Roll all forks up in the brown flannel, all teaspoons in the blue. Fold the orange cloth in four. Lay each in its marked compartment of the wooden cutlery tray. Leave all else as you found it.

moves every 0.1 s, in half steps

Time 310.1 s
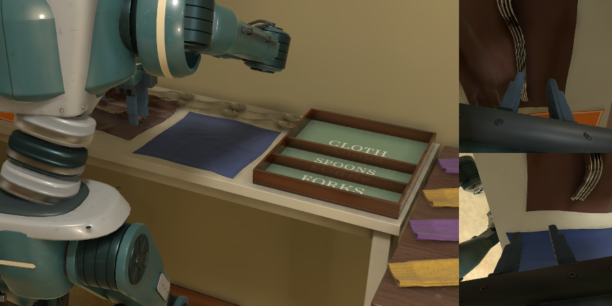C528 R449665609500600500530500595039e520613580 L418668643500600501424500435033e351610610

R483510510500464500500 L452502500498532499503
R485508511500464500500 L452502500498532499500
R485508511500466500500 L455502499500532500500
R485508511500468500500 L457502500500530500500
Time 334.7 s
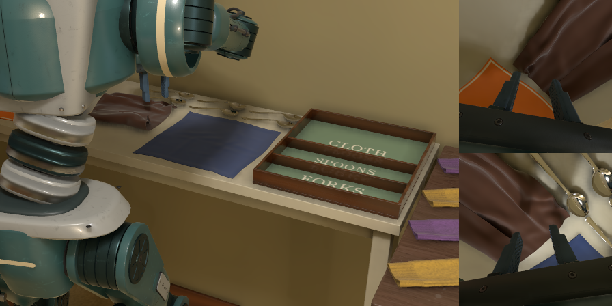C528 R456668647500600500586500552041e503609589 L413667664499600500516500401044e358605613

R518506520500526500500 L505504524501480498500
R515506515500520500500 L505504519500484500500
R511504511502514501500 L503502514502488501500
R506502507502510501500 L503500510502492501500
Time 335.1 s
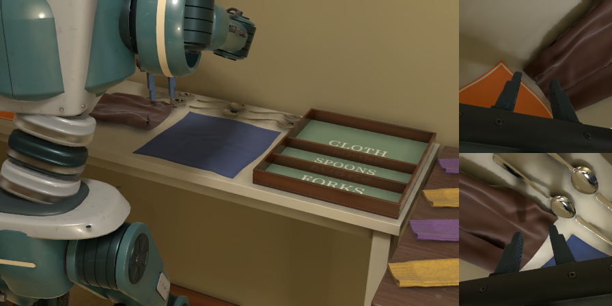C528 R460670651500600500594500535038e502609589 L414668669500600500531500405041e363605614

hold
R502502501500500500497
R500500500500500500497 L500500500500500500500
R500500500
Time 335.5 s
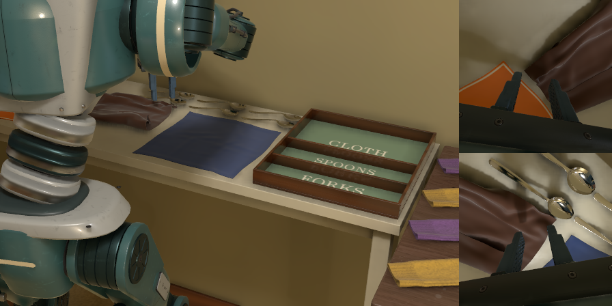C528 R460670651500600500595500533035e502610589 L414668669500600500532500405041e363605614

hold
hold
R502506501 L500506500
R503512503 L500512500
R503518503 L500518500
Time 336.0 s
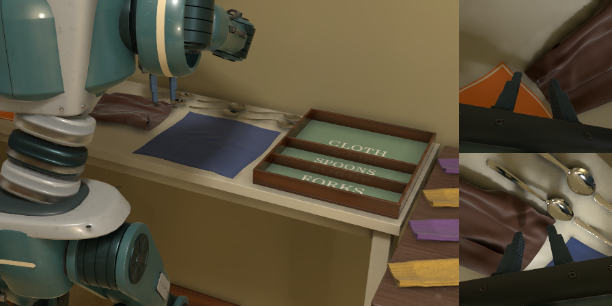C528 R460672652500600500595500532035e502610589 L414670669500600500533500405041e364605614

R503520503 L500520500
R503520503 L500522500
R501516503 L500520500
R499514502 L500520500
